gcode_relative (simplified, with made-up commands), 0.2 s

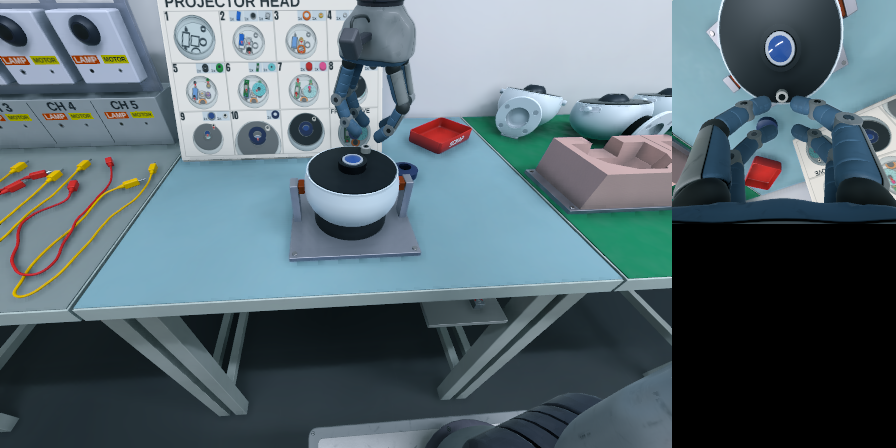R 722 103 897, 3 -2 -100, 50 86 0, 20, tips 19 -21 144, 18 15 144, -18 16 144, -18 -16 144. Base. Head -4 43. Camera 317 184 1071, 73 -5 -68, -7 -100 0

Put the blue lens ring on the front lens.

G91 G1 X0.0 Y0.0 Z0.0 A0.0 B0.0 C0.0 S121.9
M100 (thumb) -0.8 -18.4 -1.4
M100 (index) 0.0 21.9 -2.6
M100 (middle) 0.0 20.0 -2.1
M100 (ring) 0.0 -24.3 -2.5
